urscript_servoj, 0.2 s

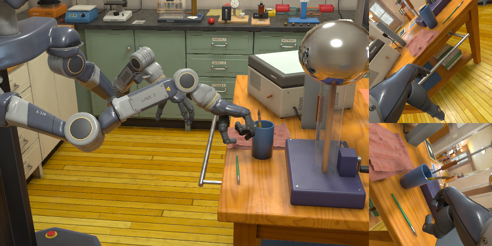R joints -10 81 -40 37 23 -62 -7, 753 22 870, 34 -23 -91, 80 58 15, 13, tips 18 27 107, 18 66 108, 7 44 74, -9 40 66, -21 39 59. L joints 67 51 -60 121 44 -98 24, 446 278 797, 0 0 -100, -100 0 0, 96, tips 15 12 123, 21 -106 124, 4 -106 125, -13 -107 122, -28 -104 102. Torso joints 378. Camera 1026 -1166 1463, -32 86 -40, 94 34 -2
servoj([-0.1700, 1.4144, -0.6908, 0.6412, 0.4056, -1.0859, -0.1193]) # right
rq_move(222) # right
set_thumb([0.018, 0.027, 0.107]) # right
set_index([0.018, 0.066, 0.108]) # right
set_middle([0.007, 0.044, 0.074]) # right
set_ring([-0.009, 0.040, 0.066]) # right
set_little([-0.021, 0.039, 0.059]) # right
servoj([1.1679, 0.8904, -1.0451, 2.1039, 0.7659, -1.7107, 0.4233]) # left
rq_move(0) # left
set_thumb([0.015, 0.012, 0.123]) # left
set_index([0.021, -0.106, 0.124]) # left
set_middle([0.004, -0.106, 0.125]) # left
set_ring([-0.013, -0.107, 0.122]) # left
set_little([-0.028, -0.104, 0.102]) # left
set_torso([0.378])

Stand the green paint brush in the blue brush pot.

servoj([-0.1573, 1.4152, -0.6438, 0.5892, 0.4345, -1.1126, -0.0629]) # right
rq_move(221) # right
set_ring([-0.010, 0.040, 0.066]) # right
